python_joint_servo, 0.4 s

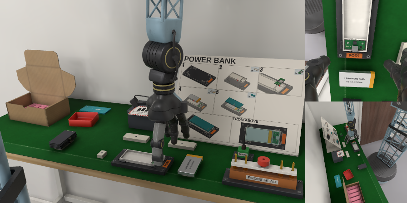R joints 54 79 0 107 -4 -6 -29, 345 -401 66, 0 0 -100, 93 -36 0, 110, tips 0 -65 181, 30 98 176, 0 68 182, -30 102 173. Torso joints 912. Camera -477 -400 540, 93 4 -37, 2 -100 -5
arm.servo_j([0.944, 1.375, -0.008, 1.872, -0.069, -0.104, -0.507])
arm.gripper.move(0.110)
arm.move_thumb(0.000, -0.065, 0.181)
arm.move_index(0.030, 0.098, 0.176)
arm.move_middle(0.000, 0.068, 0.182)
arm.move_ring(-0.030, 0.102, 0.173)
torso.move(0.912)

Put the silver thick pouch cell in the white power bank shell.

arm.gripper.move(0.152)
arm.move_thumb(0.000, -0.092, 0.176)
arm.move_index(0.030, 0.091, 0.178)
arm.move_middle(0.000, 0.090, 0.178)
arm.move_ring(-0.030, 0.090, 0.178)
